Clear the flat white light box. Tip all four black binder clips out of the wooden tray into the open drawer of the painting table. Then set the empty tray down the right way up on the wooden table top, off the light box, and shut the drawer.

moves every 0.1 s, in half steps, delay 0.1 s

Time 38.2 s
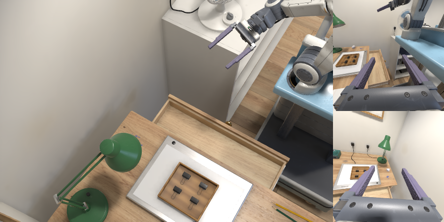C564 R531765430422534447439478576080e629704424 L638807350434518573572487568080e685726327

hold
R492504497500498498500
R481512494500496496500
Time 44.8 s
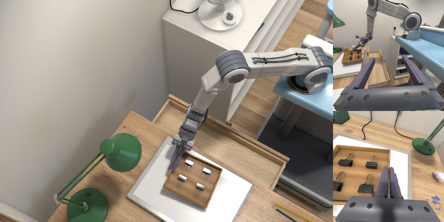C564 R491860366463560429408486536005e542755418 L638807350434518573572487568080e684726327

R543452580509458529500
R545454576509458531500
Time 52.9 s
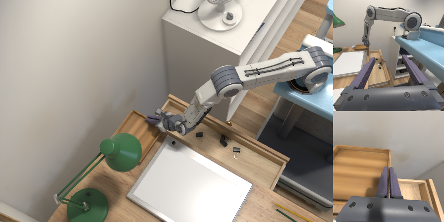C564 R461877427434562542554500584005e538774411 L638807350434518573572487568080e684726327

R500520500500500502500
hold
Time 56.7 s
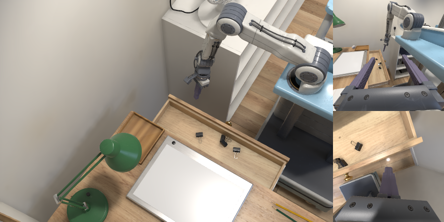C564 R522893459489596474442514580000e545762469 L638807350434518573572487568080e685726327

R604572426462444506500
R587562418461452510500
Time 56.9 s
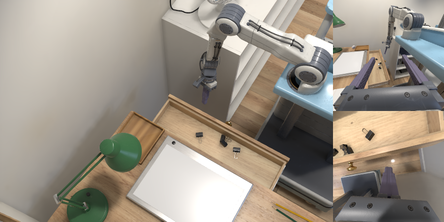C564 R531899454494593464429522567000e545769472 L638807350434518573572487568080e684726327

R564548424465464512500
R544532439471474511500
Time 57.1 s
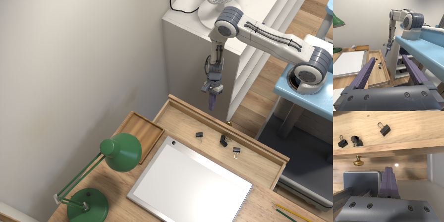C564 R538904447497588453421526555000e545776474 L638807350434518573572487568080e684726327

R524518459481486508500
hold
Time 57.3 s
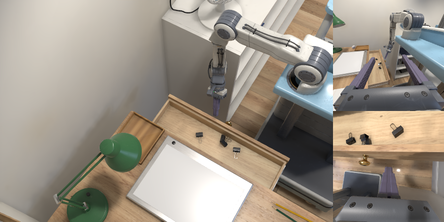C564 R542907442498584446416528547000e545780475 L638807350434518573572487568080e684726327

hold
hold
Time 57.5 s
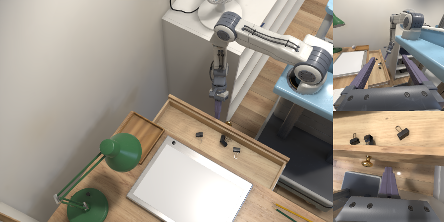C564 R542907441498583444415528545000e546781475 L638807350434518573572487568080e684726327

hold
R497500494
R492500487500498500500
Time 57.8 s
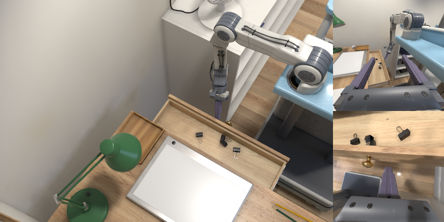C564 R542907441498583444415528545000e545781475 L638807350434518573572487568080e684726327

R483500470498498500500
R473500455496498500500
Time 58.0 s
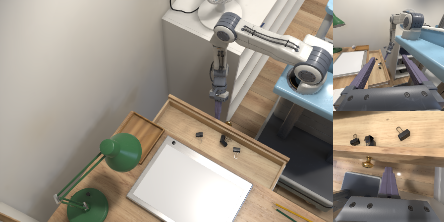C564 R542907439498583444415528545000e545781474 L638807350434518573572487568080e684726327

R458500434492500501500
R449500417488500499500
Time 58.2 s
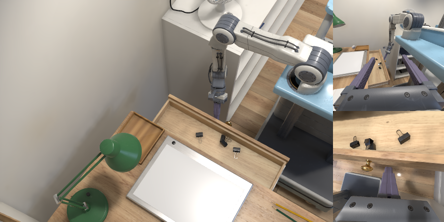C564 R540907436498582443415529544000e543782471 L638807350434518573572487568080e684726327

R432500393480502502500
R422500378478500502500
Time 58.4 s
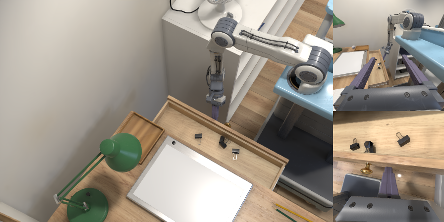C564 R536907431499581441415530543000e540783465 L638807351434518573572487568080e684726327

R420500374476502503500 L500500500
R419498372476500503500
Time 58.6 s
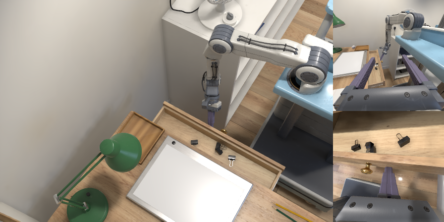C564 R531907422498577437415532542000e538786458 L638807350434518573572487568080e684726327

R419498372474500503500
R422498376476500503500
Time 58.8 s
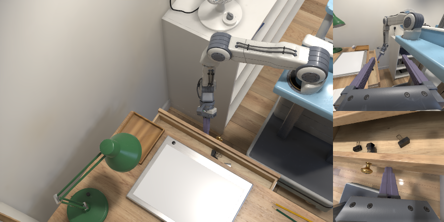C564 R525907413498574432415534540000e536789452 L638807350434518573572487568080e685726327

R429498383478500502500
R436498396482502502500
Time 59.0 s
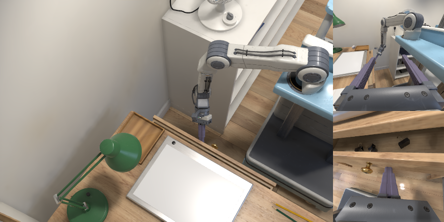C564 R519907404498570428415536538000e535792446 L638807351434518573572487568080e684726327

R448498415486500502500
R458498432
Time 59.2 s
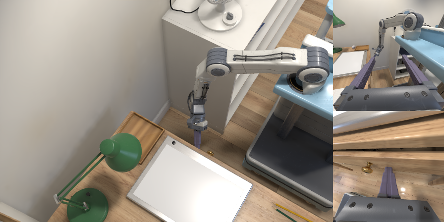C564 R515907396498567425415538536000e535795441 L638807351434518573572487568080e684726327

R468498449
R475498458 L500500498
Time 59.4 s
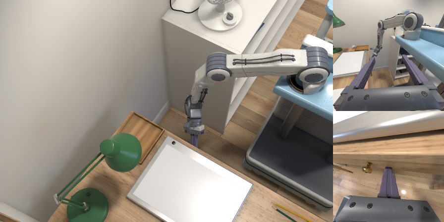C564 R512907392498565424415538536000e535796438 L638807351434518573572487568080e684726327

R483498470
R487498475
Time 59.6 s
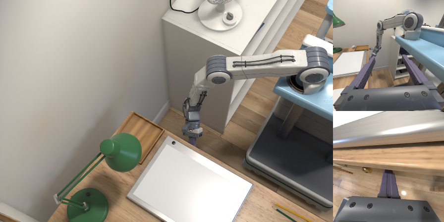C564 R511907390498565424415539535000e535796437 L638807350434518573572487568080e684726327

hold
hold
